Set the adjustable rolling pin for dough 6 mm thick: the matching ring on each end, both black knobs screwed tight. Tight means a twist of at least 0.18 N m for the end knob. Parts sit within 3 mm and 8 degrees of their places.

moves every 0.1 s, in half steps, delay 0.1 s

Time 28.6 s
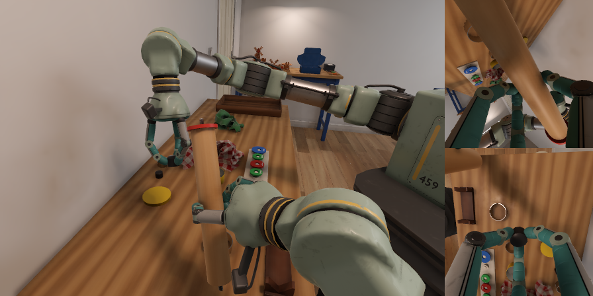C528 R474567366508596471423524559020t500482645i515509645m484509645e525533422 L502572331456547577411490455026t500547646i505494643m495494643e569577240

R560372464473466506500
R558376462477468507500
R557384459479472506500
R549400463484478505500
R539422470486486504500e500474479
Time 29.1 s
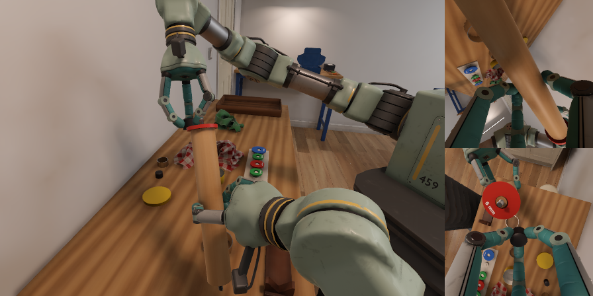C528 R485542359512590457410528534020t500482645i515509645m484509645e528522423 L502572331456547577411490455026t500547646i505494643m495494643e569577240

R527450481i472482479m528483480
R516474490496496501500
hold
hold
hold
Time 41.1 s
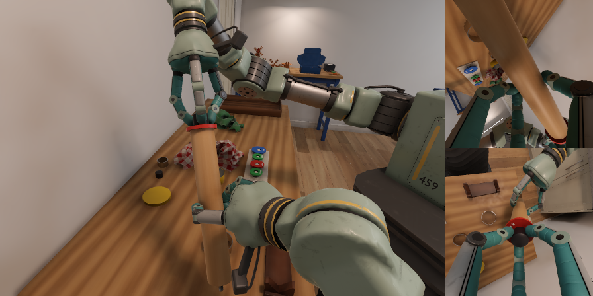C528 R491538349514587453415486449024t500481646i519509646m483510646e523531413 L502572331456547577411490455026t500547646i505494643m495494643e569577240

Rt500496500i502502500m497502500
Rt500494500i503503500m496502500
Rt500495500
Rm497502501
R504498499498486508500
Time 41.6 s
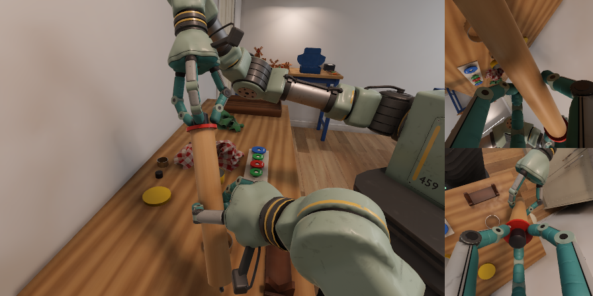C528 R491538349514587453410491458034t500475646i522512646m479512646e522532413 L502572331456547577411490455026t500547646i505494643m495494643e569577240

R504498499493462521500
R504498499488432536500
R504496499484406550500
R503496499483388560500
R503496499481380565500
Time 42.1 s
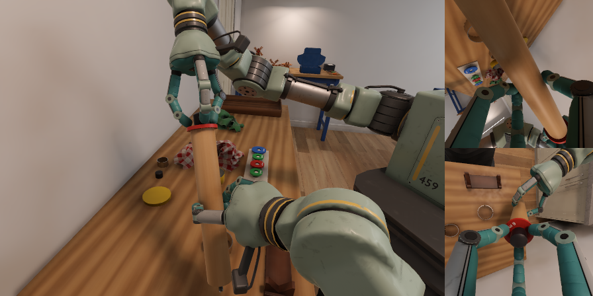C528 R491538349514587453436472429037t500474646i523513646m477513647e523531414 L502572331456547577411490455026t500547646i505494643m495494643e569577240

R503498499481376567500
R504498499481376567500
R504498499481376567500
R504496499481376567500
R504496499481376567500
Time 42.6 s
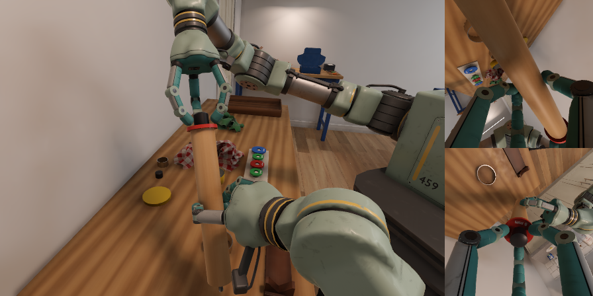C528 R491538349514587453518451415037t500474646i523513646m477513647e524527417 L502572331456547577411490455026t500547646i505494643m495494643e569577240

R504496499481374567500e503490499
R504496499481374567500
R503498499481374567500
R503498499481376567500
R504498499481376567500
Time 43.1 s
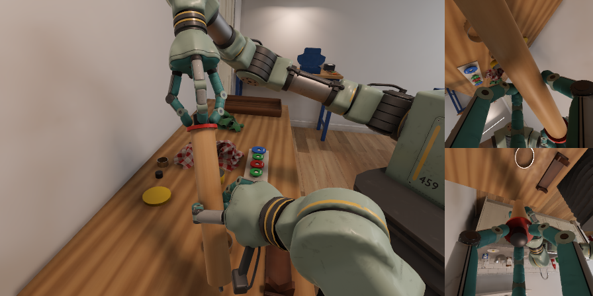C528 R491538349514587453595475482037t500474646i523513646m477513647e525524418 L502572331456547577411490455026t500547646i505494643m495494643e569577240

R504496499481376567500
R505496497481376567500
R505496497481376567500
R505498497481374567500
R504498499481374567500
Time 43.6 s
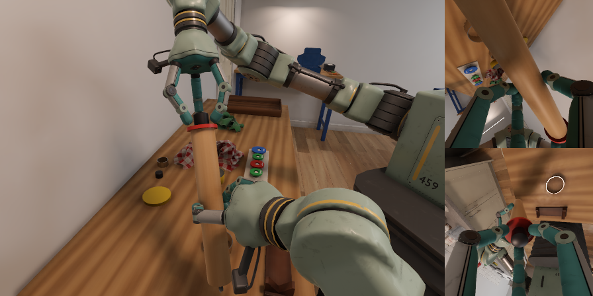C528 R491538349514587453581518557037t500474646i523513646m477513647e527521419 L502572331456547577411490455026t500547646i505494643m495494643e569577240

R504498499481374567500
R504496499479376567500
R503498499481376567500
R504498499481376567500t500508500i496498500m504497500
R504498499481376567500t500509500
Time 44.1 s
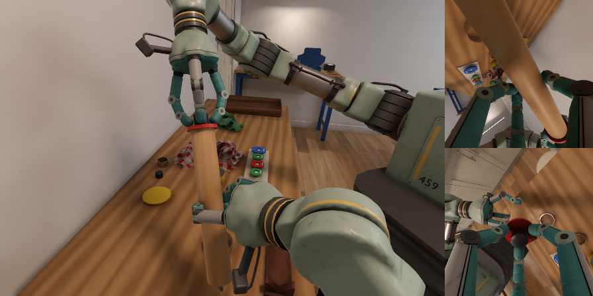C528 R491538349514587453485549586036t500474646i523513646m477513647e528520420 L502572331456547577411490455026t500547646i505494643m495494643e569577240

R504496499482382563500t500504500i496498500m505497500
R504496499484394556500t500503500i496498500m505498500
R503496499489422543500i496498500m505498500
R503498497492452525500t500501500i499499500m502500500
Rt500509496i489493494m513493493
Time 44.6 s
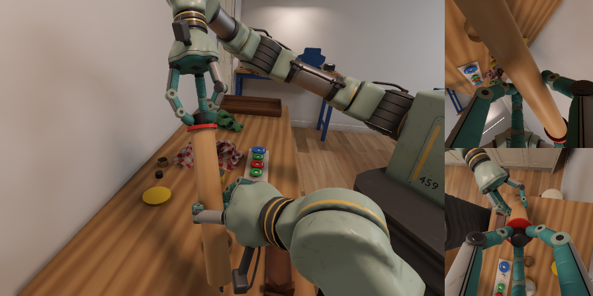C528 R491538349514587453419537546025t500481647i518511647m482510647e528518421 L502572331456547577411490455026t500547646i505494643m495494643e569577240

Rt500517491i479487487m522487486
R504498499t500519490i478486486m524487484
Rt500517491i480487488m522488486
Rt500511495i487492493m516491491
hold
R504496499502514494500t500512494
R504496499506538481500i486491492e491510489
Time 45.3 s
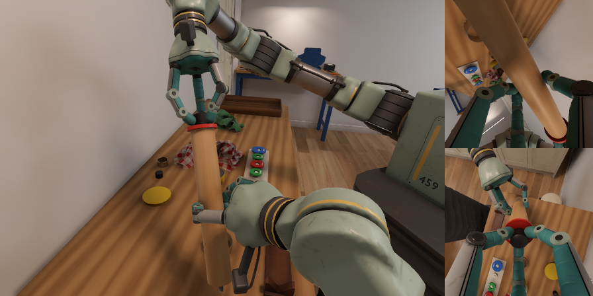C528 R491538349514587453414534538021t500482646i516509646m483509646e528518421 L502572331456547577411490455026t500547646i505494643m495494643e569577240

R504496499512568464500
R505496497514594450500
R503496497517612440500
R503498499518620437500i485492492m516489491
R504498499519624433500
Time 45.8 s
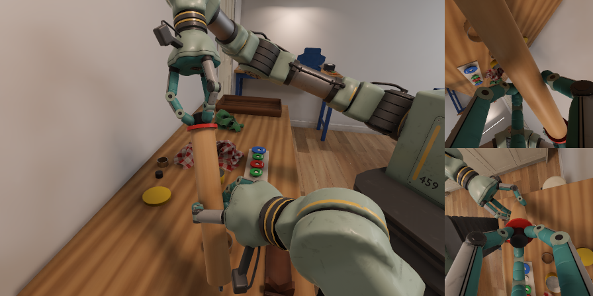C528 R491538349514587453450547573021t500482646i517509646m484510646e527520420 L502572331456547577411490455026t500547646i505494643m495494643e569577240

R504496499519624433500
R504496499521624433500
R504496499521624433500
R505496497521624433500
R504498499519624433500
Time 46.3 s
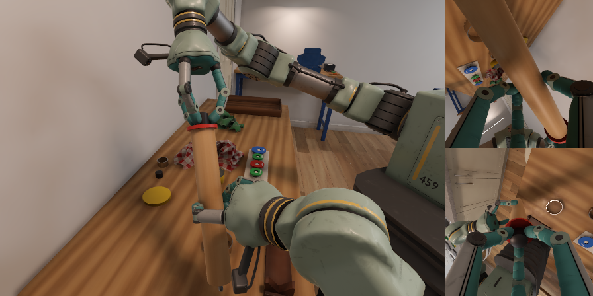C528 R491538349514587453545537582021t500482646i517509646m484509646e527521419 L502572331456547577411490455026t500547646i505494643m495494643e569577240

R504498499519624435500
R504498499519624435500
R504496499521626433500
R505496497521626433500e491514482
R503496497521624433500t500515493i482491490m518487489
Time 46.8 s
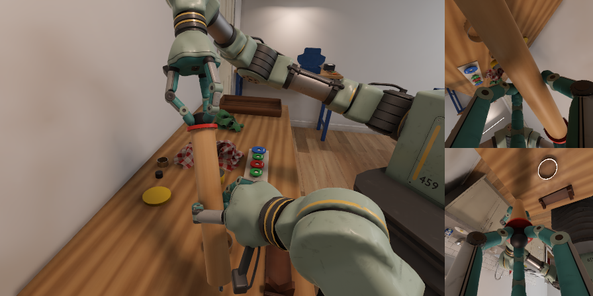C528 R491538349514587453599493516021t500482646i517509646m484509646e526523419 L502572331456547577411490455026t500547646i505494643m495494643e569577240

R503498497519624433500t500517491i480490488m520486486
R503496499519624433500t500515492i482491490m519487488
R504498499519624433500t500513494i485492492m516489491
R504496499519624433500
R504496499521624433500i484492491m516488490
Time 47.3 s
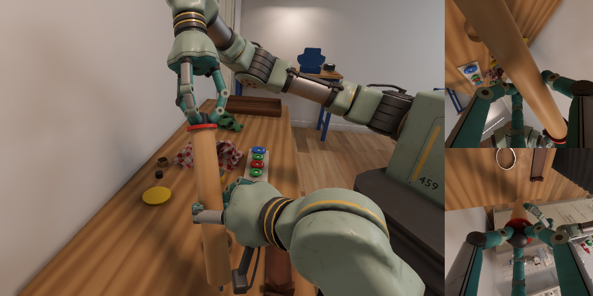C528 R491538349514587453562455435021t500482646i516509646m484509646e525526417 L502572331456547577411490455026t500547646i505494643m495494643e569577240

R504496499521624433500t500516492i482490490m519487488
R504498499521624433500t500514493i485492492m516488490
R504498499519626433500
R504496499519624435500e490520480
R504496499518618438500t500507497i492496497m508494496
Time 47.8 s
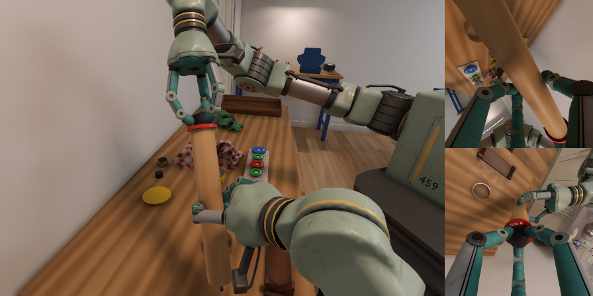C528 R491538349514587453468459414021t500482646i516509646m483509646e524528416 L502572331456547577411490455026t500547646i505494643m495494643e569577240

R504498499516604444500t500501500i499500500m501500500
R505498497513578458500t500499500i501501500m499501500
R505498497508546475500t500497500i502501500m498501500
Rt500496499i503502499m497501499
Rt500495500i504503500m495502500
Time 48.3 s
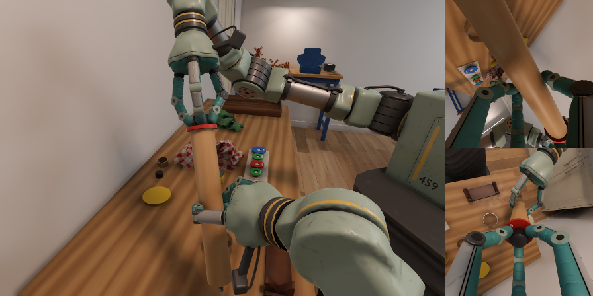C528 R491538349514587453412489453026t500480647i518510646m482511647e523532413 L502572331456547577411490455026t500547646i505494643m495494643e569577240

Rt500496500m496502500
R503496499500500500500t500497500
Rt500498500m499501500
hold
R504496499499496502500
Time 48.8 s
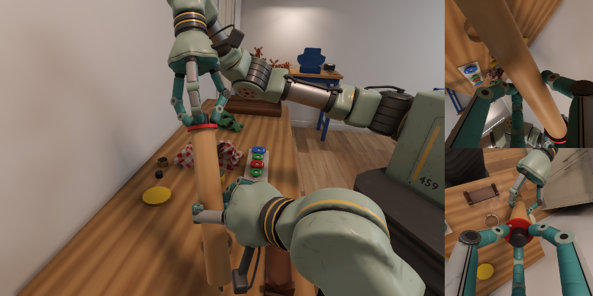C528 R491538349514587453411490456036t500474646i522513646m477513646e523532413 L502572331456547577411490455026t500547646i505494643m495494643e569577240

R504498499496474513500
R504498499491448529500
R504498499488418544500
R504496499484396556500
R504496499482382563500
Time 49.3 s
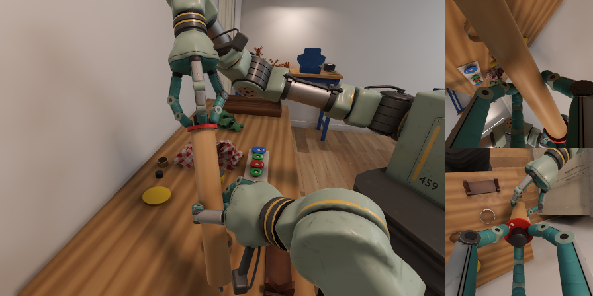C528 R491538349514587453421481442036t500474646i522513646m477513646e523531414 L502572331456547577411490455026t500547646i505494643m495494643e569577240

R504496499481378567500
R504498499481376567500
R504498499481376567500
R505498497481374567500
R503496497481374567500
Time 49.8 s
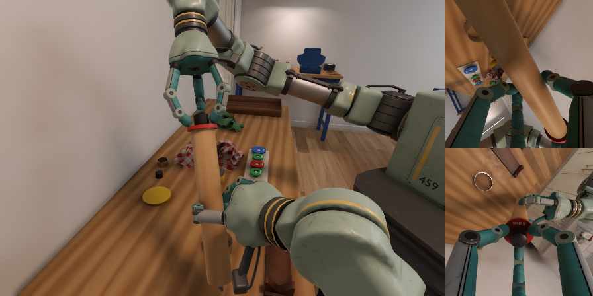C528 R491538349514587453501453412036t500474646i522513646m477513646e524527417 L502572331456547577411490455026t500547646i505494643m495494643e569577240

R504496499481374567500
R504496499481374567500e503492499
R504498499481376567500
R504498499481376567500
R503498499481374567500
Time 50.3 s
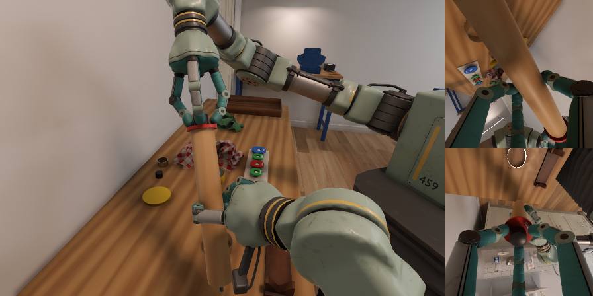C528 R491538349514587453589469468036t500474646i522513646m477513646e525524418 L502572331456547577411490455026t500547646i505494643m495494643e569577240

R504496499481374567500
R504496499481374567500
R504498499479374567500
R505496497479374567500
R503498497481374567500
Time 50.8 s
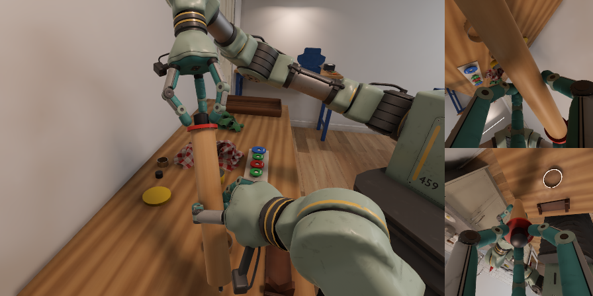C528 R491538349514587453584515552036t500474646i522513646m477513646e527522419 L502572331456547577411490455026t500547646i505494643m495494643e569577240

R503498499480376569500
R504496499480376569500
R504496499481376567500
R504496499481374567500t500503500i497498500m503498500
R504498499481374567500t500510500m504498500
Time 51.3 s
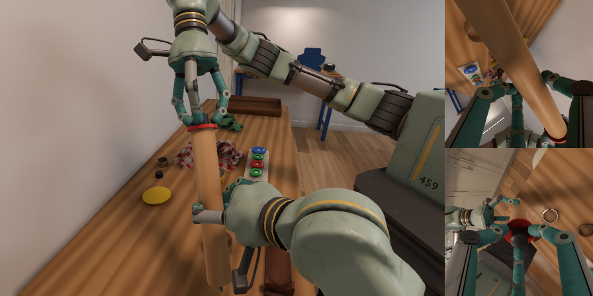C528 R491538349513587453501547588036t500474646i522513646m477513646e528520420 L502572331456547577411490455026t500547646i505494643m495494643e569577240

R503498499481376565500t500504500i496498500m504498500
R504498499483388560500t500504500i496498500m504498500
R504498499484406550500t500503500m504498500
R505496497489438534500i496498500m504498500
R504496499494466519500t500507497i490494495m511494495
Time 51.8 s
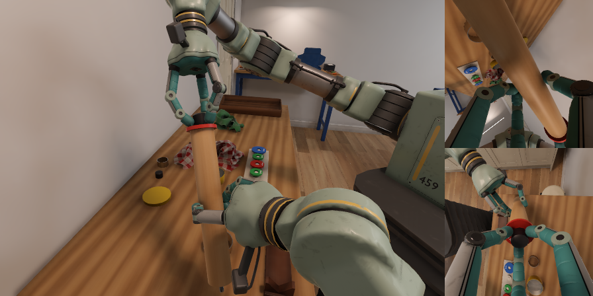C528 R491538349514587453425540553025t500480646i518511646m481510647e528518420 L502572331456547577411490455026t500547646i505494643m495494643e569577240

Rt500514492i480487488m520490488
R503498499t500517490i478486485m523489485
Rt500515492i480487487m521491488
Rt500515492i479486486m522491487
R504496499502514492500t500517491i477485484m524490485
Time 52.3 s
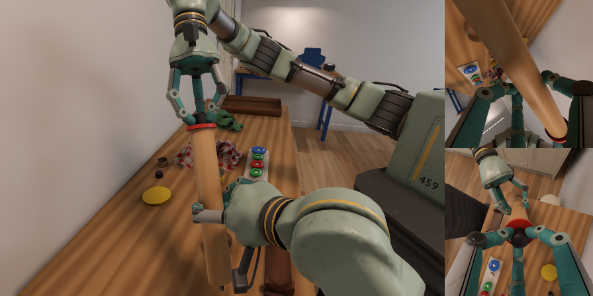C528 R491538349513587453412532534020t500483645i516510646m483508646e528518421 L502572331456547577411490455026t500547646i505494643m495494643e569577240

R504496499507538479500i476484484m525490485
R504496499512568464500t500518490i476484483m525490484e493510489
R504496499514596448500
R505496497517612440500m524489485
R504496499519622435500
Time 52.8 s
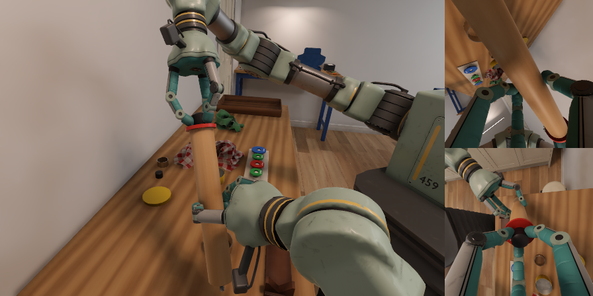C528 R491538349514587453439545566020t500483645i517509646m485509645e528519420 L502572331456547577411490455026t500547646i505494643m495494643e569577240

R504498499521624433500i474485482m524489485
R504496499519626433500
R505496497519626433500
R504496499519626433500
R504496499521626433500
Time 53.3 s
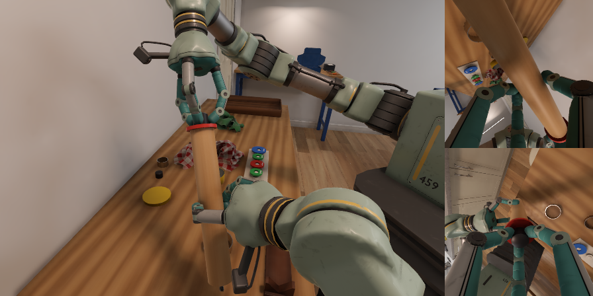C528 R491538349514587453523543587020t500483645i517509646m485509645e527521420 L502572331456547577411490455026t500547646i505494643m495494643e569577240

R504496499519626433500
R503496499519626433500
R503498499519626433500
R504496499519624433500e490514484
R504496499519624433500
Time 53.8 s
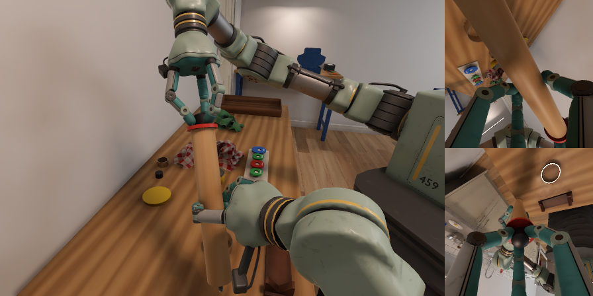C528 R491538349514587453597499526020t500483645i517509646m485509645e526522419 L502572331456547577411490455026t500547646i505494643m495494643e569577240

R505496497519626433500
R505496497521626433500
R504496499521626433500
R504498499519626433500
R504498499519626433500
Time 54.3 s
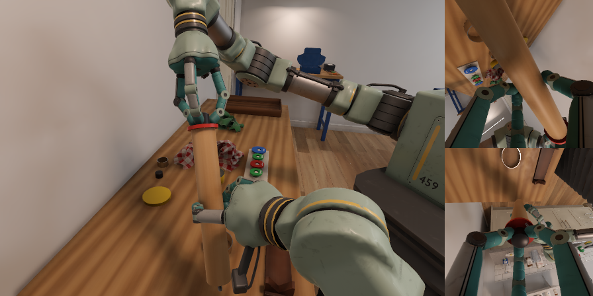C528 R491538348513587453577461449020t500483645i517509646m485509645e525525418 L502572331456547577411490455026t500547646i505494643m495494643e569577240

R504498499519626433500
R504496499518618437500
R503496499516604442500e492516481
R503496499513578458500t501518490i472486482
R503496499508548475500
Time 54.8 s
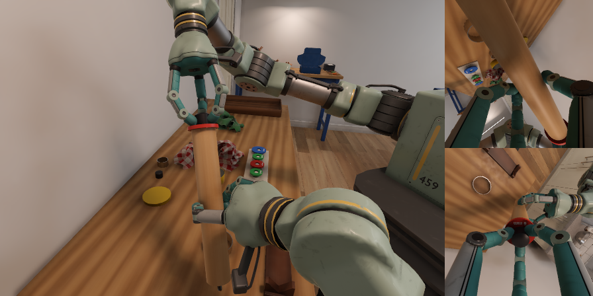C528 R491538349514587453492454412020t500483645i519508646m487510645e524528416 L502572331456547577411490456026t500547646i505494643m495494643e569577240

Rt501518490i469489481m520486486
R504496499501508496500
hold
hold
R504498499505528485500t501518490i469491481m519485487
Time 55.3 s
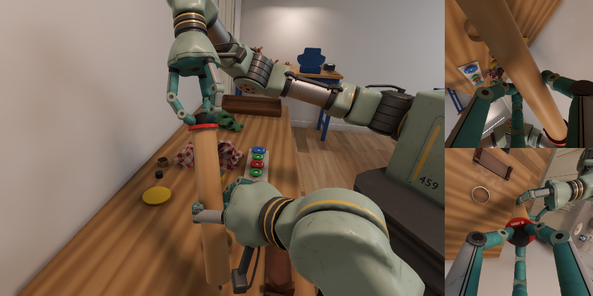C528 R491538349514587453469459414020t500483645i520507646m488511645e524529415 L502572331457547577411490456026t500547646i505494643m495494643e569577240

R504498499508552473500
R504498499508552473500t501518490i468491481
Rt501518490m519485486
R504496499502514492500t502518490m519484486
Rt502518490
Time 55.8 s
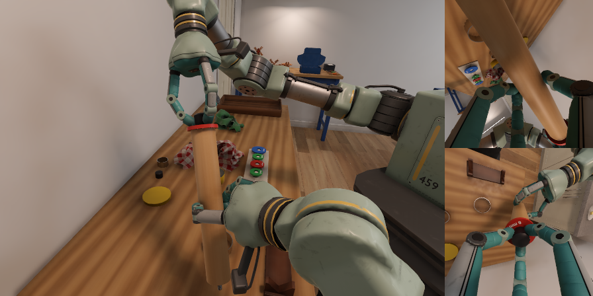C528 R491539349514587453445467423020t500483645i520508646m487511645e523530415 L502572331457547577411490456026t500547646i505494643m495494643e569577240

Rt502518490i467492480m518483486
Rt502518490
R504496499501508496500t502518490
R504496499503520490500t502518490i467492480m518483486
R504496499504524487500t502518490
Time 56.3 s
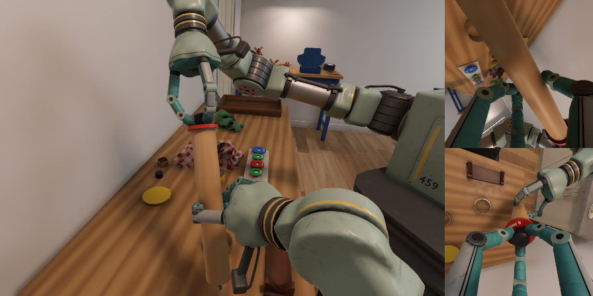C528 R491538349514587453442468425020t500483645i519508646m487510645e523530415 L502572331457547577411491456026t500547646i505494643m495494643e569577240

Rt502518490i466493480m518482486
R503496499502510494500t502518490
Rt502518490
Rt502518490
Rt502518490m517481486
Rt502514493i474491485m514486490
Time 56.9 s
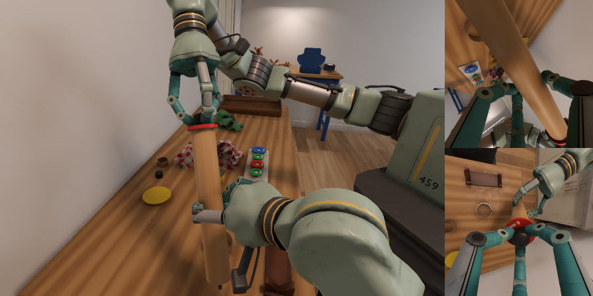C528 R491538348514587453434473430020t500483645i519508646m487510645e523530415 L502572331457547577411491456026t500547646i505494643m495494643e569577240

Rt501505498i490498496m505495497
Rt500499500i500501500m500501500
Rt500498500i501502500m498501500
Rt500497500i501502500m497501500 L504496499499498502500
Rt500496500i502502500m496501500
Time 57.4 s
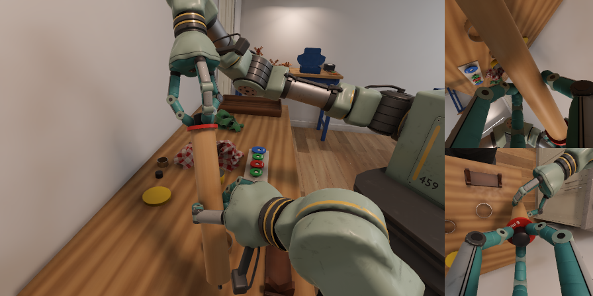C528 R491538349514587453434473430024t500482646i522508646m486512646e523530415 L502572331457547577411491456026t500547646i505494643m495494643e569577240

R504494499t500487500i509507500m487505500
R501478509t500479501i516511500m480509501
R499462523t500481501i514511500m481509501
R504450547503496503500t500488500i509507500
R512454573504492508500t500495500
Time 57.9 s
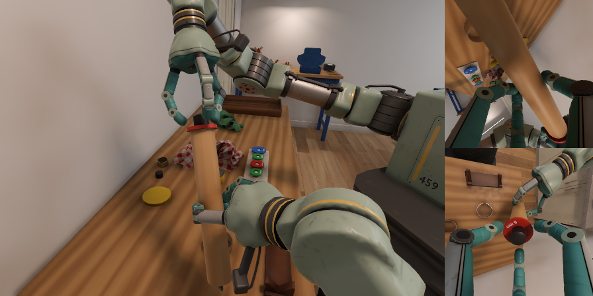C528 R491536350514587453434473430062t500461647i535519647m468520646e524528415 L502572331456547576411490455026t500547646i505494643m495494643e569577240

R528488591507486511500
R541528601506482513500e531512594
R551558602508478513500m499500500
R555572604510476514500
R556574602512474516500
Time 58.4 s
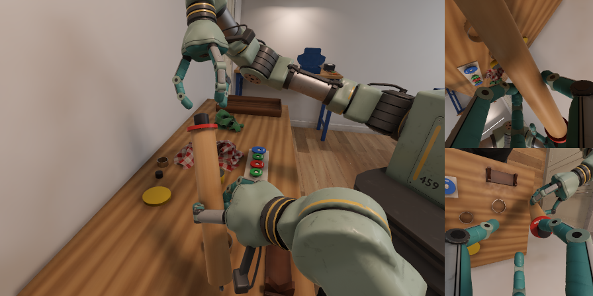C528 R495536367512590457442471424072t500456647i538522646m462522647e530526430 L502572331456547576411490455026t500547646i505494643m495494643e569577240

R556576600512472516500 L503496497
R558574600512470514500
R558574600514468515500 L503496497499502504500
R558574602514466515500 L503496499489514522500
R556574602514466515500 L503496499476526543500
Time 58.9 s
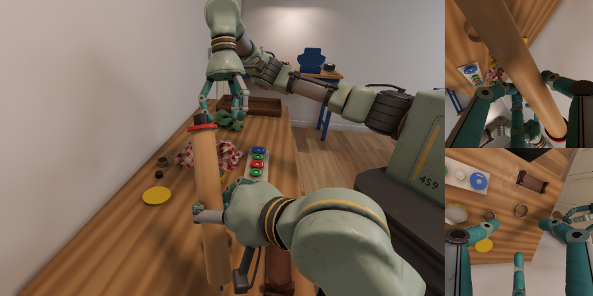C528 R506552389509594467462473412072t500456647i538522646m462522647e541535451 L502572331456547576411490455026t500547646i505494643m495494643e570577240

R556574602515466513500 L503494499461542569500
R556574600515466513500 L505494497451552587500
R556576600515464513500 L505494497444560598500
R556574600515464511500 L505496497443562601500
R556576602515466511500 L503496499442562603500
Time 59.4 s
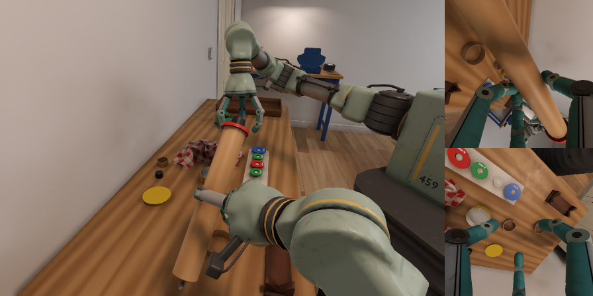C528 R516566408506597477484478404072t500456647i538522646m462522647e559541467 L502572331456547577416449483026t500547646i505494643m495494643e570573237

R556574602516468509500 L503496497442562603500
R556574602516468509500 L503496497442564603500
R556574602516468509500 L503496497441564605500
R556576602515470507500 L503496499442564603500
R554578599513472506500 L503496499442562603500i477517479
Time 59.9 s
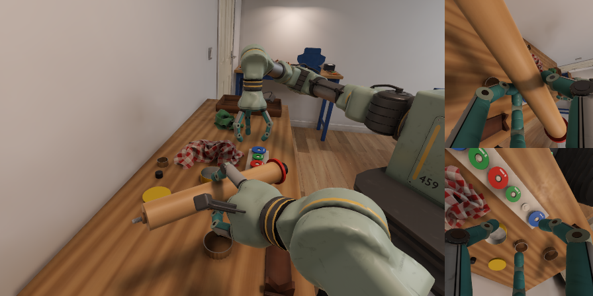C528 R526582430503599488509488401072t500456647i538522646m462522647e580545478 L502572331456547577475412540026t500546646i505493643m495493643e570566234

R550584587513474504500 L503496499442562603500
R542590572511476504500 L504496499442562603500
R528586549510482503500 L505496497440564603500
R518574529508486502500 L503494497443562601500
R509546511 L503496497447556592500m523517479
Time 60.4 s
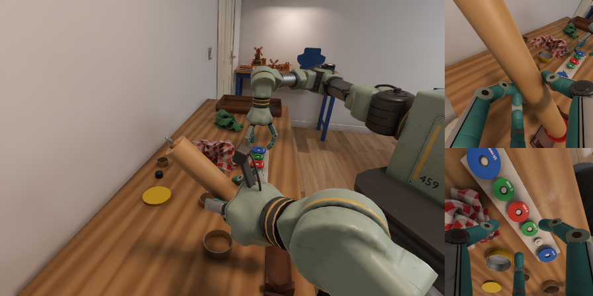C528 R536600448501600498528497404072t500456647i538522646m462522647e598545483 L502572331456547577556447564026t500547646i505493643m495493643e570560232

R505522504 L503496499457548576500
L503496499471532552500
hold
hold
hold
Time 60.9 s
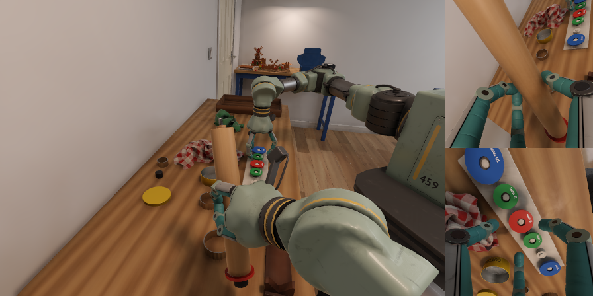C528 R537608451500600500533500406072t500456647i538522646m462522647e600545483 L502572331456547577588507546026t500547646i505494643m495493643e570556231

hold
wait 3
R501496498 L505496497500500500500
hold
hold
hold
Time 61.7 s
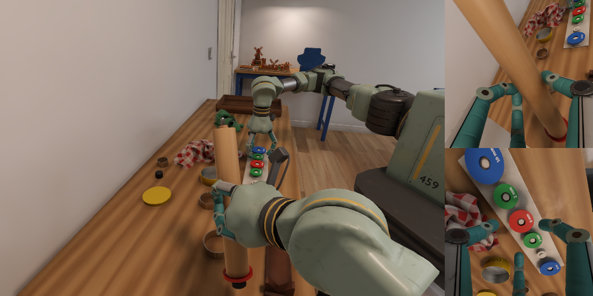C528 R537608451500600500533500405072t500456647i538522646m462522647e600545483 L502572331456547577589510545026t500547646i505494643m495493643e570556231

R503518499
R504538499
R504556499
R504558499
R503552499e490512499 Le496500505
